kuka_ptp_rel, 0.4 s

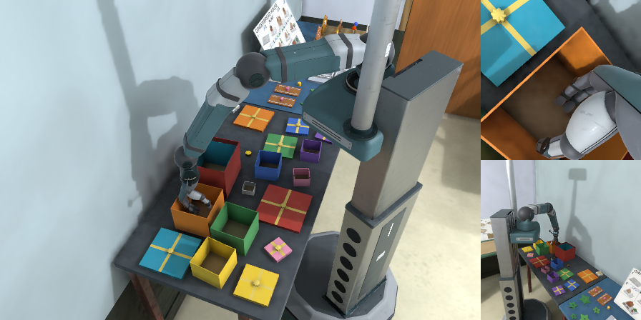R joints -62 84 63 32 27, 289 488 69, -50 -35 -80, 65 45 -61, 53, tips 15 13 124, 21 81 125, 4 81 125. Torso joints 905. Base. Camera -520 913 1213, 56 -42 -71, -63 -78 -4

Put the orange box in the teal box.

PTP_REL {A1 -0.04, A2 4.92, A3 -5.42, A4 0.50, A5 0.04}
GRIP(53.2)
